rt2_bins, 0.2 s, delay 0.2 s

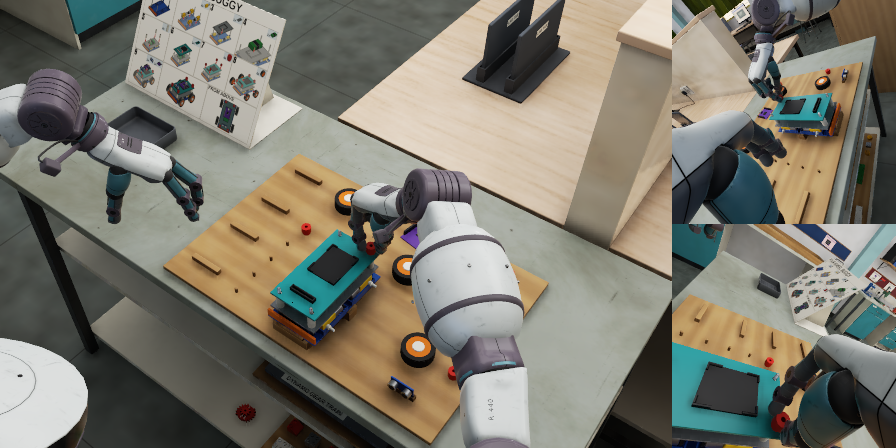R 873 -32 891, 1 6 -100, 34 94 6, 0, tips 9 46 153, 35 67 155, 9 56 87. L 636 259 985, 0 0 -100, -71 70 0, 113, tips 21 9 153, 34 -124 155, 9 -125 155. Base. Camera 111 -545 1905, 54 42 -72, 61 -79 0

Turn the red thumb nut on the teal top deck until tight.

0 128 128 128 128 128 128 255 130 128 128 125 129 128 128 128 128 128 128 128 128 128 128 13 128 128 128 128 128 128 128 128 128 128 128 128
